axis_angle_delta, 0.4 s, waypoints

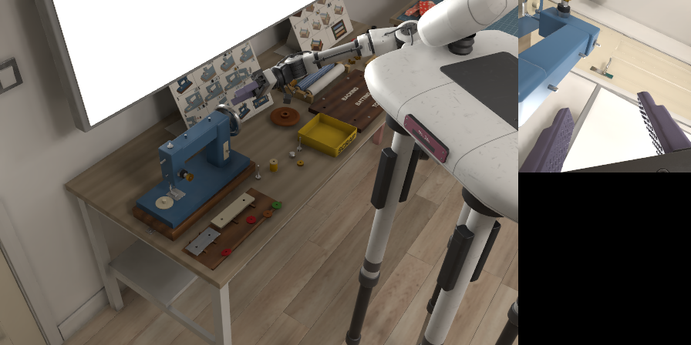R 669 342 333, -16 97 -16, -61 3 79, 62. Base. Camera -644 831 1266, 69 -29 -66, -39 -92 0

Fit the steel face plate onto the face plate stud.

position: -10.9 9.5 -1.4; rotation: -0.23 -0.87 -0.44 25.2
base: 0.0 0.0 0.0
